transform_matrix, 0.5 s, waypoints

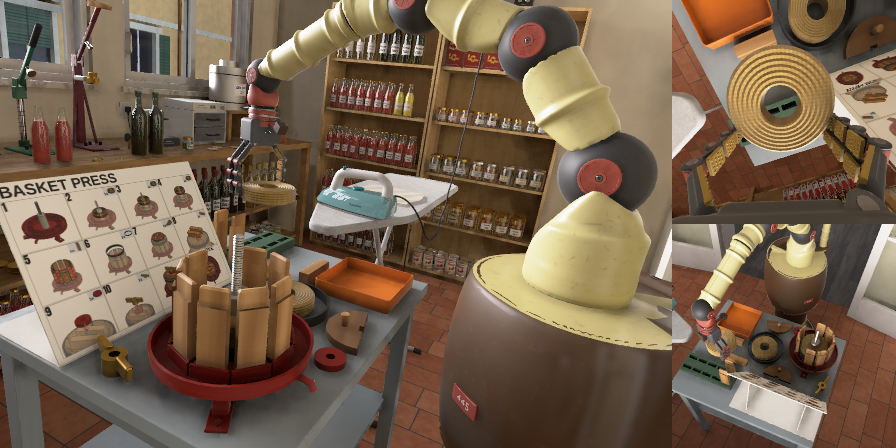R 430 -626 198, -1 2 -100, 90 43 0, 121. Base. Camera 644 466 460, -36 -89 -29, -93 34 11
matrix: -0.433 0.901 -0.007 0.430 0.901 0.433 0.015 -0.626 0.017 0.000 -1.000 0.198; gripper: 0.121
base: 0.000 0.000 0.000

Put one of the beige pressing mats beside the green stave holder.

matrix: -0.667 0.745 -0.003 0.411 0.745 0.667 -0.003 -0.720 0.000 -0.004 -1.000 0.093; gripper: 0.112
base: 0.000 0.000 0.001
